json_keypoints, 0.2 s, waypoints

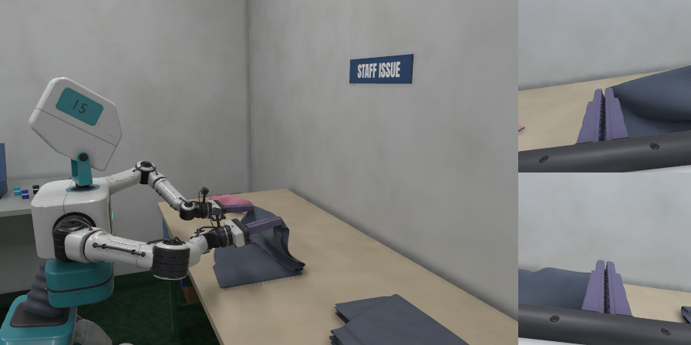R 666 -171 984, 99 3 14, 3 -100 0, 3. L 684 208 920, 100 3 -7, 3 -100 0, 4. Base. Camera 187 -1430 1441, 31 93 -21, 95 -32 -2
{"right": {"points": [547.0, -174.3, 967.1, 665.5, -159.1, 983.7, 666.2, -182.2, 983.7]}, "left": {"points": [564.6, 204.6, 927.9, 684.6, 195.5, 919.6, 684.0, 219.7, 919.5]}, "base": [0.0, 0.0, 0.000]}

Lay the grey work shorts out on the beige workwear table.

{"right": {"points": [524.9, -175.7, 945.9, 643.3, -159.9, 962.6, 644.0, -184.6, 962.7]}, "left": {"points": [552.9, 203.5, 917.3, 673.0, 197.6, 910.4, 672.3, 217.6, 910.4]}, "base": [0.2, 0.0, 0.000]}
